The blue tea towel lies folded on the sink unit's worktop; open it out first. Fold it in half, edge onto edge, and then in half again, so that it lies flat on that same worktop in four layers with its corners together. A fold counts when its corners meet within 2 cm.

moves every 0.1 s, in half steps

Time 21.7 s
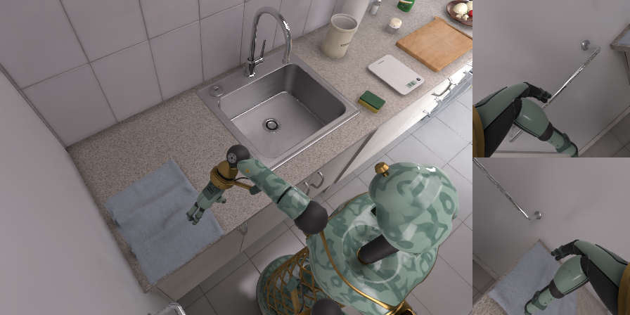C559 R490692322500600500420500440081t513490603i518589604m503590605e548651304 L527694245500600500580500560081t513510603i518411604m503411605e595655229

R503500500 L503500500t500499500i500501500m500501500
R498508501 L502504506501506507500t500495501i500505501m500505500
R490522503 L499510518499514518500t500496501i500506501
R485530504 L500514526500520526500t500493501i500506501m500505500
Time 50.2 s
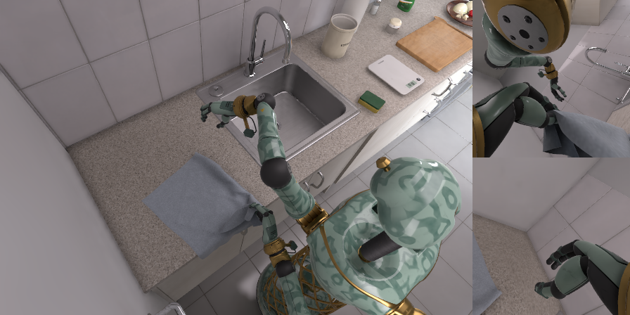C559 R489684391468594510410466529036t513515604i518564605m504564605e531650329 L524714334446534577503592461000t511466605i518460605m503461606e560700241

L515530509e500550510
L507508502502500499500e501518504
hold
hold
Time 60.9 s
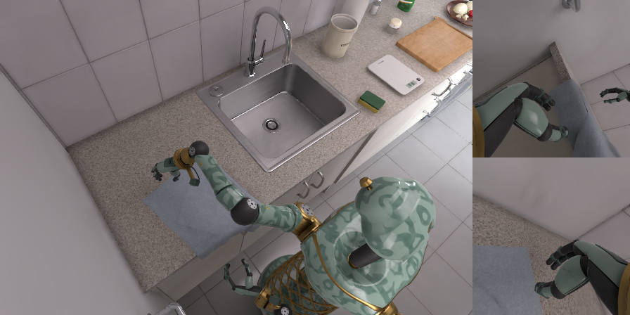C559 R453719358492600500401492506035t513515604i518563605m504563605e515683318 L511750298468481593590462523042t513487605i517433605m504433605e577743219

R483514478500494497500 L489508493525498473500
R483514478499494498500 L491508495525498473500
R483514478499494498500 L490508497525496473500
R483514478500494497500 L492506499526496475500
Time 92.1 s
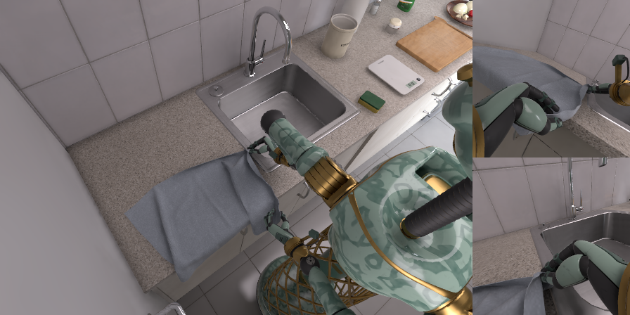C559 R524732399418558504505500600000t512532605i518539605m503539605e534663376 L546734337514538591599497486023t512477605i519443606m503440606e584697247

Lt502519500i499483499m501487499
Lt500506499i499494499m500496499
Lm500501500
Li500501500m500501500
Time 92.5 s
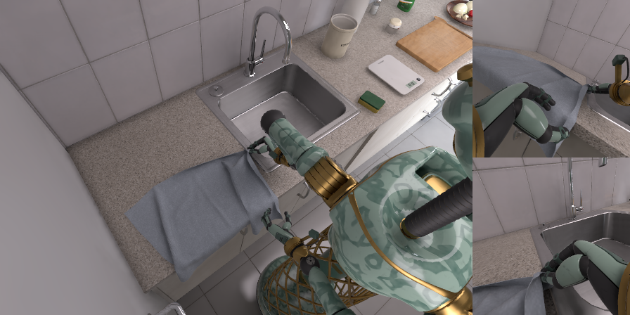C559 R524732399418558504505500600000t512532605i518539605m503539605e534663376 L546734337514538591599497486043t513489604i518433605m504433605e584697247

hold
hold
hold
hold
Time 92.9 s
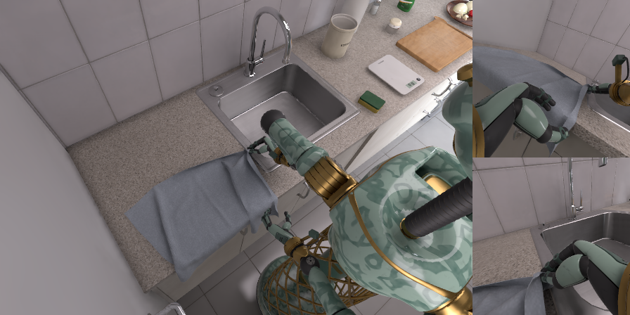C559 R524732399418558504505500600000t512532605i518539605m503539605e534663376 L546734337514538591599497486042t513488604i518433605m504433605e584697247

hold
L499500498
L496498498
hold
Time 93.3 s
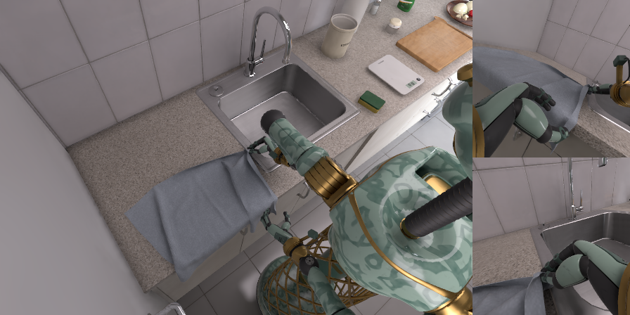C559 R524732399418558504505500600000t512532605i518539605m503539605e534663376 L545734337514538591599497486042t513488604i518434605m504433605e584697247

hold
hold
L504500499
L505500496
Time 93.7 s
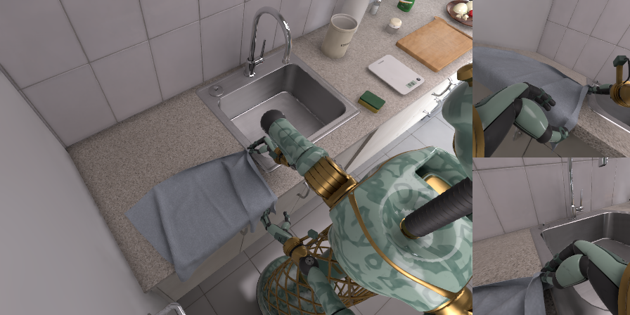C559 R524732399418558504505500600000t512532605i518539605m503539605e534663376 L545734337514538591599497486042t513488604i518434605m504433605e583697247

R502500503 L508496478500494497500
R502500506 L512492457502488493500
R501498504 L514490446501486492500
R499498506 L514488446501486492500e504490454
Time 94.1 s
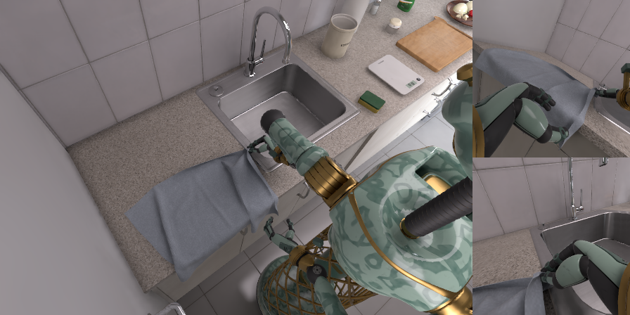C559 R524732400418558504505500600000t512532605i518539605m503539605e534663376 L547732328508537592600492495042t513488604i518434605m504433605e583695239

R499498508 L509486450501486492500e506490459
R499498511 L503484455503486490500e505488464
R496500518 L494482459508484491500
R494500522 L482478461514480489500
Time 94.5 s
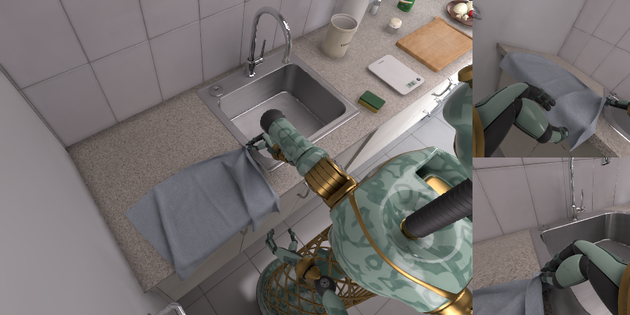C559 R523732402418557504505500600000t512532605i518539605m503539605e534663376 L546728319501534594599485504042t513488604i518434605m504433605e586694230

R494500525 L475474464517478486500
R491500527 L470472465520476487500
R491500527 L469470466519476488500
R491498527 L469470466519476488500
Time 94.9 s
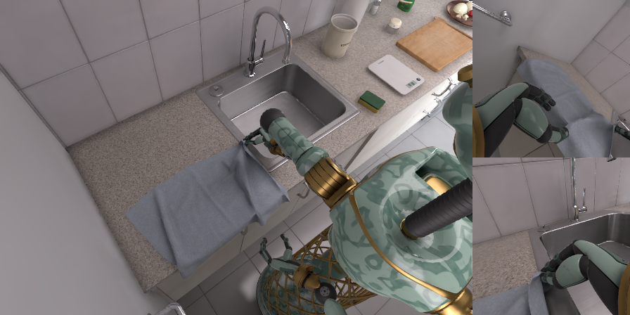C559 R520732409418558504505500600000t512532605i518539605m503539605e534662376 L538721310485520597594472520042t513488604i518434605m504433605e589693225

R491498527 L469470466519476488500
R491500527 L469470466520478487500
R492500526 L468468469519478488500
R494498525 L468468469519478488500
